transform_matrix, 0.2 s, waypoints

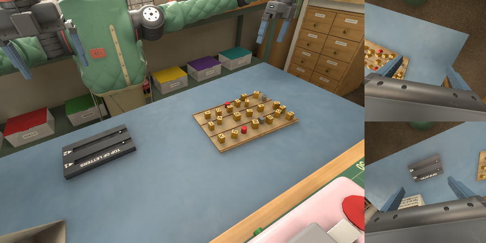R 634 -97 272, 0 0 -100, 0 100 0, 110. L 529 601 163, 2 -20 -98, -17 96 -20, 110. Camera 1120 37 442, -72 22 -66, 36 93 -8
right matrix: -1.000 0.000 -0.002 0.634 0.000 1.000 -0.002 -0.097 0.002 -0.002 -1.000 0.272; gripper: 0.110
left matrix: -0.985 -0.170 0.018 0.529 -0.170 0.964 -0.204 0.601 0.017 -0.204 -0.979 0.163; gripper: 0.110

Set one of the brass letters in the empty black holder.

right matrix: -1.000 0.001 -0.001 0.634 0.001 1.000 -0.002 -0.097 0.001 -0.002 -1.000 0.272
left matrix: -0.987 -0.163 0.010 0.538 -0.161 0.963 -0.216 0.590 0.026 -0.214 -0.976 0.149
